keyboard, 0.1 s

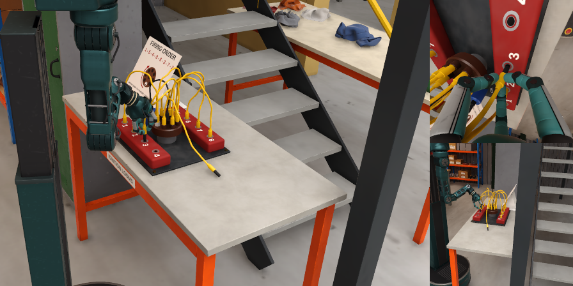R -217 980 1795, 15 93 32, -98 18 -7, 11, tips 0 -14 151, 12 7 151, -11 7 151. Base. Camera 1952, 3 50 87, 100 -6 0

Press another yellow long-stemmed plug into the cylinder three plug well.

> f2 x11
